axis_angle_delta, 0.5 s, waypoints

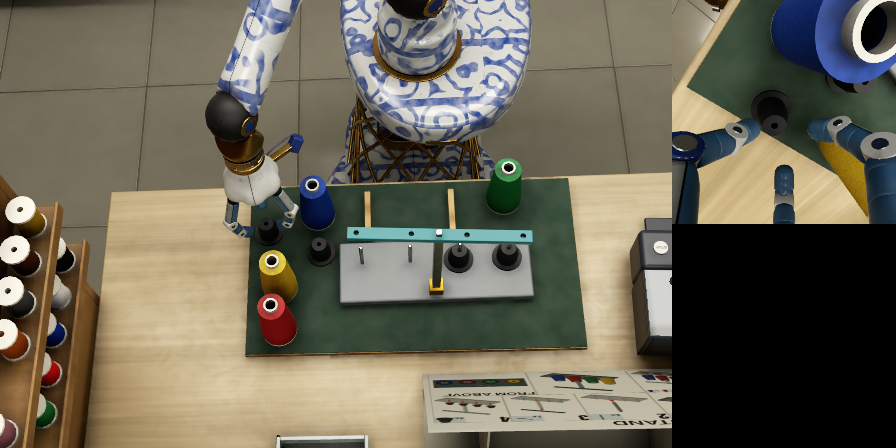R 418 -265 982, 17 4 -98, 97 17 17, 46, tips 0 -31 147, 27 16 146, -27 16 147. Base. Camera 1106 -53 2401, -43 -6 -90, 1 100 -7

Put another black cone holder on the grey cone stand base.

position: -0.4 -0.3 -0.8; rotation: -0.98 0.18 -0.05 0.2; gripper: 4.5; thumb: 0.0 0.1 0.0; index: 0.0 0.0 0.0; middle: 0.0 0.0 0.0
base: 0.0 0.0 0.0
